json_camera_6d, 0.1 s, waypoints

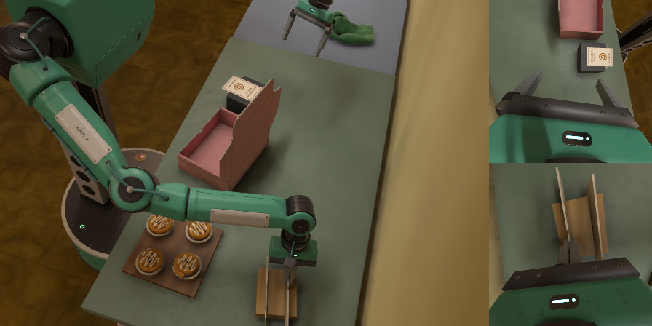R 109 293 1125, -7 84 54, -100 -9 1, 2. L 172 -362 1373, -36 82 44, -77 -53 36, 110. Base. Camera 1113, 4 -61 -79
{"right": {"position": [0.109, 0.293, 1.125], "rotation": [-0.053, 0.533, -0.845, -0.996, -0.086, 0.008], "gripper": 0.002}, "left": {"position": [0.172, -0.362, 1.373], "rotation": [-0.529, 0.202, -0.824, -0.766, -0.531, 0.361], "gripper": 0.110}, "base": [0.000, 0.000, 0.000]}

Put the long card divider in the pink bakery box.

{"right": {"position": [0.110, 0.278, 1.106], "rotation": [-0.063, 0.533, -0.844, -0.996, -0.087, 0.019], "gripper": 0.000}, "left": {"position": [0.173, -0.363, 1.373], "rotation": [-0.529, 0.202, -0.824, -0.766, -0.531, 0.362], "gripper": 0.110}, "base": [0.000, 0.000, 0.001]}
